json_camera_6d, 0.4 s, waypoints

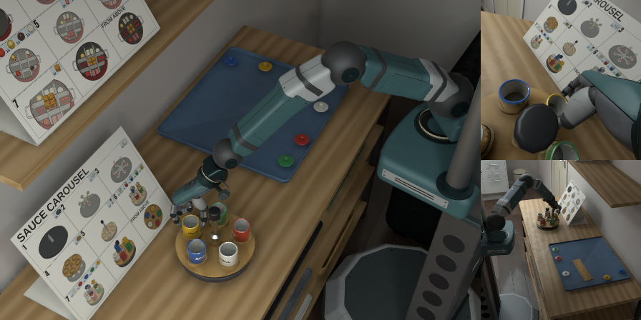R -133 164 1752, 5 82 58, -100 2 7, 28, tips 16 16 124, 15 73 125, 7 45 63. Base. Camera 1473, 0 -69 -73
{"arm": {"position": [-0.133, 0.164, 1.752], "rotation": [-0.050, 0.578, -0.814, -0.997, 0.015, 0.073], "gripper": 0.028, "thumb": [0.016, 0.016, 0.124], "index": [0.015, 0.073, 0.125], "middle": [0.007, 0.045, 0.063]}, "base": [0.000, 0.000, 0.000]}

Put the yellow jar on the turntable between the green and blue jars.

{"arm": {"position": [-0.133, 0.164, 1.752], "rotation": [-0.047, 0.580, -0.813, -0.997, 0.019, 0.071], "gripper": 0.027, "thumb": [0.016, 0.015, 0.124], "index": [0.015, 0.074, 0.125], "middle": [0.007, 0.045, 0.063]}, "base": [0.000, 0.000, -0.001]}
